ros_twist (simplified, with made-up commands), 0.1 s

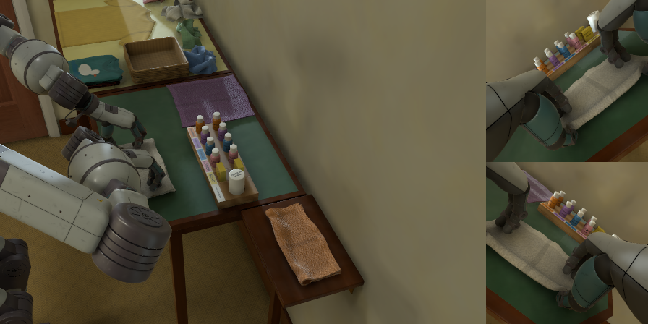R 497 -19 25, 9 0 -100, 99 14 9, 36, tips 21 29 153, 30 86 154, 6 86 155. L 487 162 24, 9 0 -100, -99 14 -9, 35, tips 22 -30 153, 30 -85 155, 6 -85 155. Base. Camera 379 -1128 1134, 26 68 -68, 94 -33 3

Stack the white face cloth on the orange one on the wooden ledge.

right_twist: {linear: {x: 0.019, y: 0.003, z: -0.002}, angular: {x: 0.00, y: -0.04, z: 0.00}}
right_gripper: {position: 0.029}
right_thumb: {thumb_x: 0.001, thumb_y: 0.016, thumb_z: 0.000}
right_index: {index_x: 0.000, index_y: -0.013, index_z: 0.000}
right_middle: {middle_x: 0.000, middle_y: -0.015, middle_z: 0.000}
left_twist: {linear: {x: 0.019, y: -0.001, z: -0.001}, angular: {x: 0.02, y: -0.07, z: -0.01}}
left_gripper: {position: 0.027}
left_thumb: {thumb_x: -0.004, thumb_y: -0.010, thumb_z: 0.000}
left_index: {index_x: 0.000, index_y: 0.015, index_z: 0.000}
left_middle: {middle_x: 0.000, middle_y: 0.015, middle_z: 0.000}
cmd_vel: {linear: {x: 0.000, y: 0.000}, angular: {z: 0.00}}
